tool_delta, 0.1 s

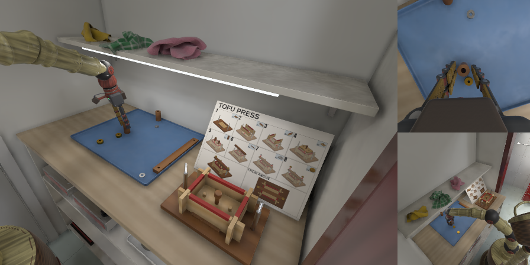R -348 490 853, 16 98 13, 61 0 -79, 42. Base. Camera 554, 3 52 85, 100 -6 0

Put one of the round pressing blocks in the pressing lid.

R500500501500500499460 B500500500
